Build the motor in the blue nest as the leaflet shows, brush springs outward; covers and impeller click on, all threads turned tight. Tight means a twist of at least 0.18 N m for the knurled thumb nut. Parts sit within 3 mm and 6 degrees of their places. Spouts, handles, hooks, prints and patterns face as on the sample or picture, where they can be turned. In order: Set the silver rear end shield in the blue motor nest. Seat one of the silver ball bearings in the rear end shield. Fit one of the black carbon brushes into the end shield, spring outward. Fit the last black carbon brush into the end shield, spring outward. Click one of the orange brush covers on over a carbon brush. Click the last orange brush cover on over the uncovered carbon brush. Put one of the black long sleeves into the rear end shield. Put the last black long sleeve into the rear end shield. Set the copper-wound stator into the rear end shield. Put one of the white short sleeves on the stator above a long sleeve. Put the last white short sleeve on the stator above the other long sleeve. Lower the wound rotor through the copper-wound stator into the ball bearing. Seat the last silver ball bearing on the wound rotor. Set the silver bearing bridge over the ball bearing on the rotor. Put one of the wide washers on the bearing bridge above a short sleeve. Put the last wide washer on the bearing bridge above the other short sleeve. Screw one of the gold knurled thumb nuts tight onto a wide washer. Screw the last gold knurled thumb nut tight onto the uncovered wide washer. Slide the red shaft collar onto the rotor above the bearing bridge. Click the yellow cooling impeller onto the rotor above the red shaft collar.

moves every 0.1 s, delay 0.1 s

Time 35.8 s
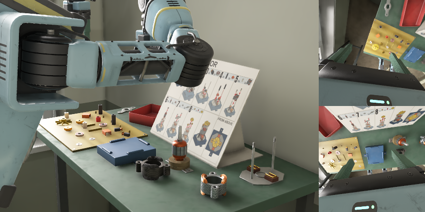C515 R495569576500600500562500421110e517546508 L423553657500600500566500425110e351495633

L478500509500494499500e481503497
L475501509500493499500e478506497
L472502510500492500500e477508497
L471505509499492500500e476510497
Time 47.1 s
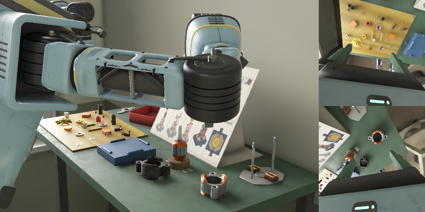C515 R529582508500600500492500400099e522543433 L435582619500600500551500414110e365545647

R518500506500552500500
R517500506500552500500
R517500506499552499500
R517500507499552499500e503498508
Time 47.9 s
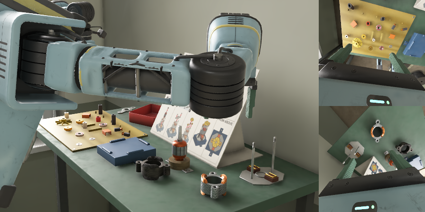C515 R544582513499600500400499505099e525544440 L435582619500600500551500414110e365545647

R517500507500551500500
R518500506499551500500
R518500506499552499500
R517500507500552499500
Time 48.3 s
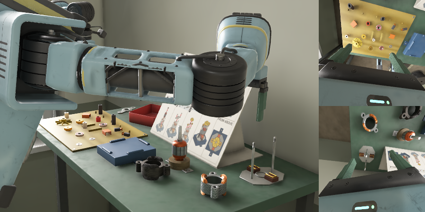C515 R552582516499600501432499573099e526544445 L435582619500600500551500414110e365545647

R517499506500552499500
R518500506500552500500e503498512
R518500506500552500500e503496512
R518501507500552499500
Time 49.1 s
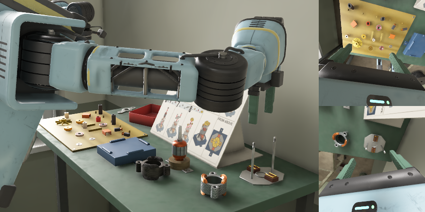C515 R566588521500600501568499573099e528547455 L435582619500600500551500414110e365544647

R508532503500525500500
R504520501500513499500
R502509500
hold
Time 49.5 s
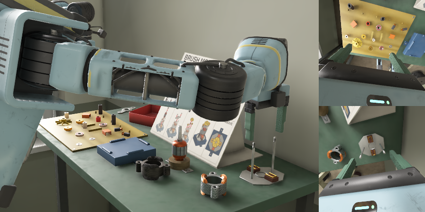C515 R569598522501600501584499554099e527551456 L435582619500600500551500414110e365544647

hold
R499505500
R499510500
R500518500
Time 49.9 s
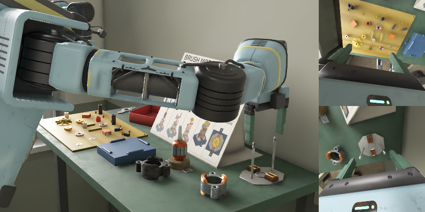C515 R569600522501600501584499554099e527552456 L435582619500600500551500414110e365544647

R501522500
R500520500
R500514500
R500507500
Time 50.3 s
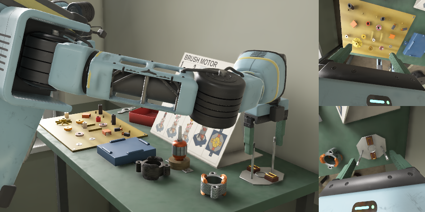C515 R569607522501600501584499554099e527554456 L435582619500600500551500414110e365545647

hold
hold
R500500500500500500473
hold
hold
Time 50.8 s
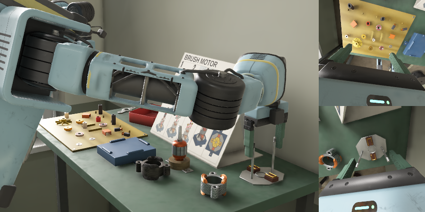C515 R569609522501600501584499554091e527555456 L435582619500600500551500414110e365544647

hold
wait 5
R500494500
R500485500
R500471500
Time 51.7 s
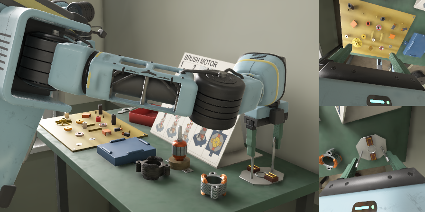C515 R569607522501600501584499554082e527554456 L435582619500600500551500414110e365545647

R500459500 L500500500
R500451500
R500449500
R500448500
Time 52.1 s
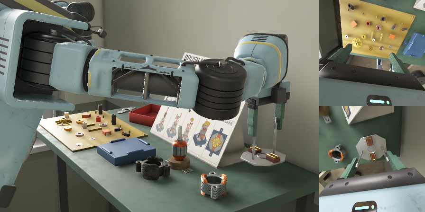C515 R569590522501600501584499554082e528547457 L435582619500600500551500414110e365545647

R499448501500499500500e502470505
R494450503499494500500e501464505
R486454505499486500500e499463502
R473465510500474500500e498468498
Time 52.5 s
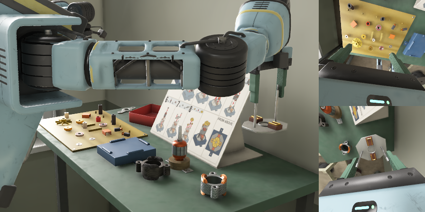C515 R567568523501600500580499559082e528533459 L435582619500600500551500414110e365544647

R462477515500464500500e498476496
R454489518500457501500e499489500
R451496519500453501500e499491502 Le501500500
R451501519500452501500e499491505
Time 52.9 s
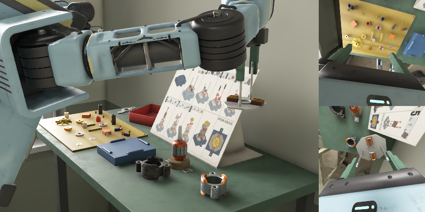C515 R550559529501600501537499593082e527526458 L435582619500600500551500414110e365544647

R451500520500452501500e500495510
R450499520500452500500e500496513
R450500519500452500500
R451500519500453500500
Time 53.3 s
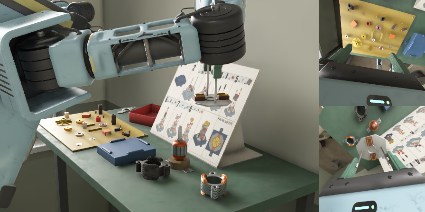C515 R529559538501600501467500594082e527524464 L435582619500600500551500414110e365545647

R451503520500453501500
R451513520500452501500
R451524520500452500500
R451536520500452500500
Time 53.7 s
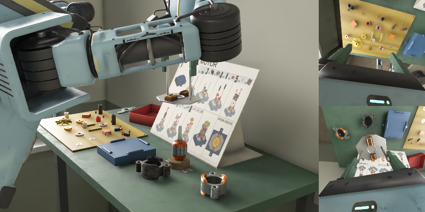C515 R508563546500600501413500550082e527527475 L435582619500600500551500414110e365545647

R451544520500453500500e497520533
R451548519500453500500e494522536
R453547519500454501500e492524536
R460546516500461501500e491525532
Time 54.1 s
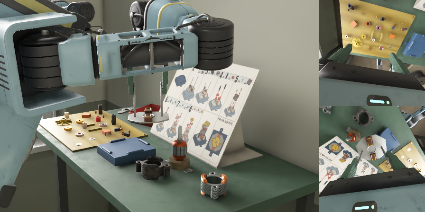C515 R487582555501600501402501481082e525536491 L435582619500600500551500414110e365544647

R470541512500471500500
R483530507500483500500
R493518503501493500500
R498508501501498500500
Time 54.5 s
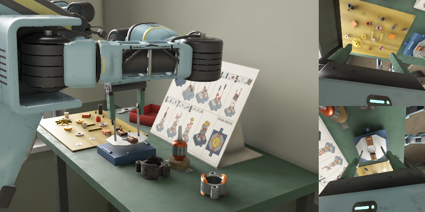C515 R475598560501600501415501447082e522544498 L435582619500600500551500414110e365544647

hold
hold
hold
R500501500499500500500
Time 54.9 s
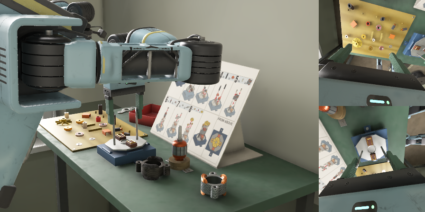C515 R475599560500600502416501446082e522544498 L435582619500600500551500414110e365544647

R500503501
R500506501499500500500
R500508500
R500507499
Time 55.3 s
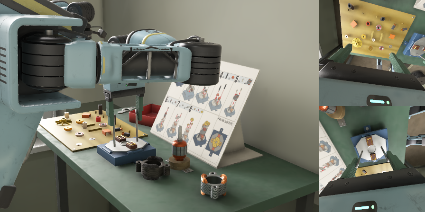C515 R475602560500600500416501446082e522546498 L435582619500600500551500414110e365545647

R500504499
R500504499
hold
hold
R500498499
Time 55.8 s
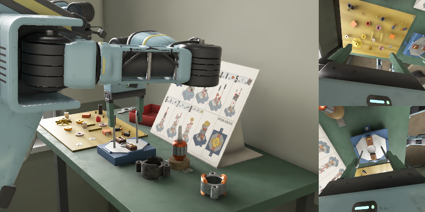C515 R475602560500600500416500446082e522546498 L435582618500600500551500414110e365545647

R500494499
R500492500
R500493500499500500500
R500496500499500500500
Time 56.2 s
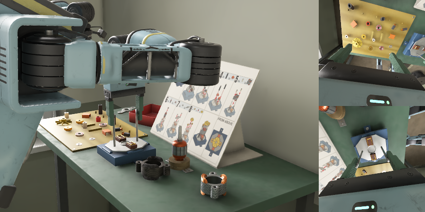C515 R475600560500600500416501446082e522545499 L435582619500600500551500414110e365545647

hold
hold
R499501500
R499503500
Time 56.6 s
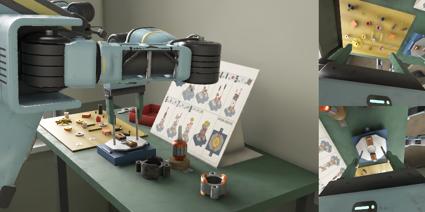C515 R475599560500600500416500446082e522544499 L435582619500600500551500414110e365544647

R500506500
R500508500
R500507500
R500506499
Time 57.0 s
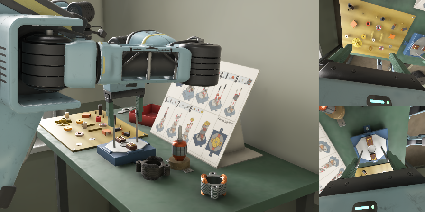C515 R475602560500600500416500446082e522546499 L435582619500600500551500414110e365544647

hold
hold
R499499499
R499494499
R499492500
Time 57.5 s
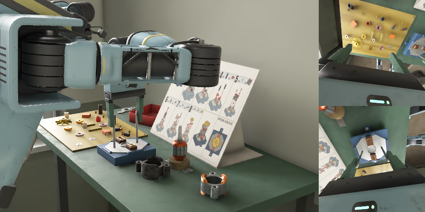C515 R475602560501600500416500446082e522546498 L435582619500600500551500414110e365545647

R499493501
hold
hold
hold
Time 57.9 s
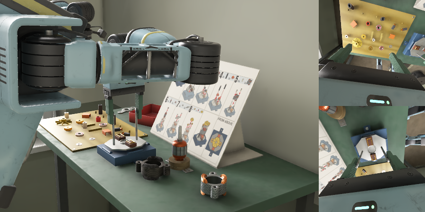C515 R475599560500600499416500446082e521545499 L435582619500600500551500414110e365545647

R500501500
R500503500
R500506500
R500507500
R500507500
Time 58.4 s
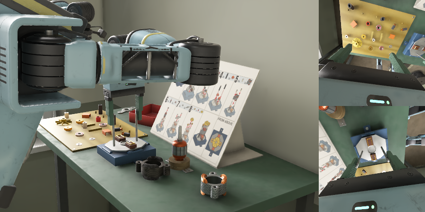C515 R475601560501600500416500446082e521546499 L435582619500600500551500414110e365544647

R500504500
R499504500
R499504500
hold
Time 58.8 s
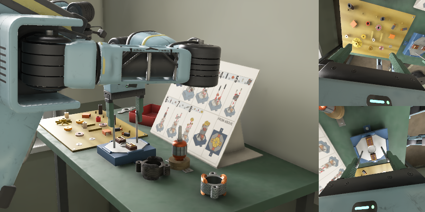C515 R475602560500600500416500446082e522546499 L435582618500600500551500414110e365545647

hold
R499499500
R499494500
R500492499
R501493498
hold
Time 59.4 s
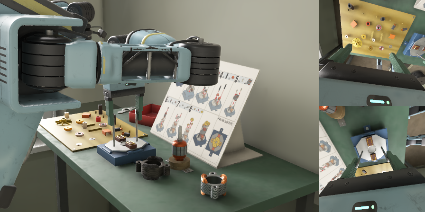C515 R475600560501600499416500446082e522545499 L435582619500600500551500414110e365545647

hold
R500499500
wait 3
R500501500
R500503500
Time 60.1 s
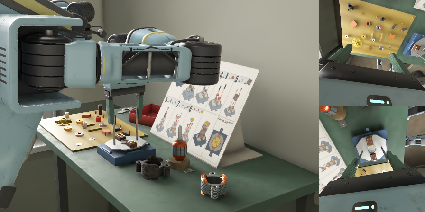C515 R475599560500600500416500446082e522545499 L435582619500600500551500414110e365544647

R500506500
R500508500
R500507500499500499500
R500506499
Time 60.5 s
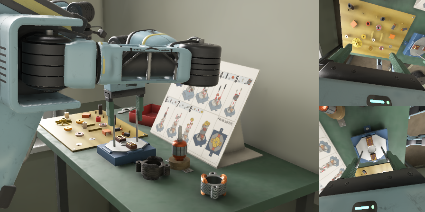C515 R475602560500600500416500446082e522546499 L435582619500600500551500414110e365544647

hold
hold
R500499499
R500494499
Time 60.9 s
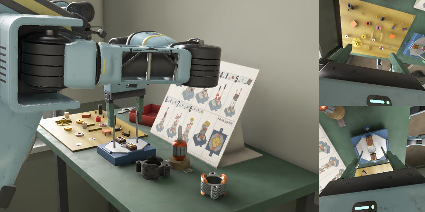C515 R475602560500600500416500446082e522546499 L435582618500600500551500414110e365545647

R500492500
R501493500
hold
R500498501
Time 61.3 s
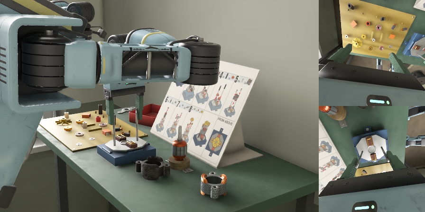C515 R475600560501600499416500446082e521545499 L435582618500600500551500414110e365545647

hold
hold
R500501500
R500503500
R500506500e501500498
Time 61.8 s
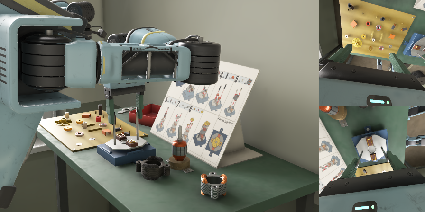C515 R475600560501600499416500446082e521545499 L435582619500600500551500414110e365544647

R500508500
R500507500
R500505500500500500500
R500504500
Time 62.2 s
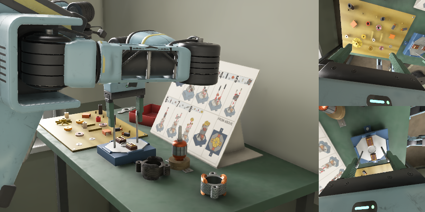C515 R475602560501600499416500446082e521546499 L435582618500600500551500414110e365544647

hold
hold
R500499499
R500494499
R499492500
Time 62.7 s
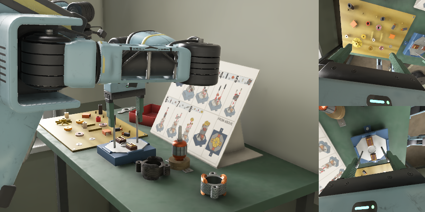C515 R475602560501600499416500446082e521545499 L435582619500600500551500414110e365544647

R498493499
hold
hold
hold
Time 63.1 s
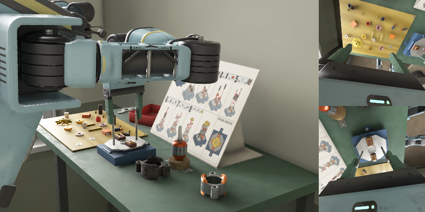C515 R475599560501600499416500446082e521544499 L435582619500600500551500414110e365544647

R500501500
R500503500
R500506500
R500507500
R499507499
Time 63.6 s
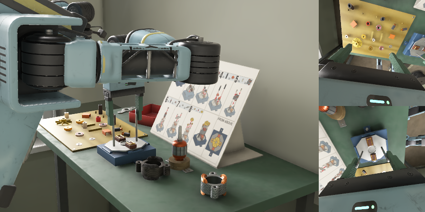C515 R475601560501600499416501446082e521545499 L435582619500600500551500414110e365544647

R499505499
hold
hold
R499503500
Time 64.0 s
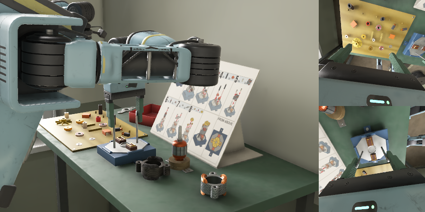C515 R475602560501600499416500446082e521546499 L435582618500600500551500414110e365544647

R500501500
hold
R500501500500500500512
hold
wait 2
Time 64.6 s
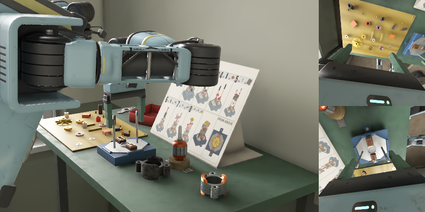C515 R475602560501600499416500446094e521546499 L435582619500600500551500414110e365544647

L501501500500500501460
L504504500498499504460
R500498500 L510509500495497508460
R501491500 L518519500490495516460e534501498
R501483500 L526527501485493522460e548495495
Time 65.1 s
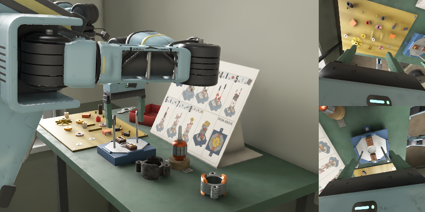C515 R475601560501600499416500446094e521545499 L438585619491599494553500416071e374545647

R503476498 L527533501485493522500e550494492
R508470492500497500500 L520542501489495516500e538505491
R515469482500494500500 L512548501494497509500
R526481470500490500500 L505548500497498504500
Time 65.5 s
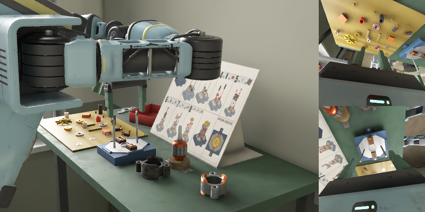C515 R478590558501600500418501443094e524539494 L448600619465590474561501421038e391547643

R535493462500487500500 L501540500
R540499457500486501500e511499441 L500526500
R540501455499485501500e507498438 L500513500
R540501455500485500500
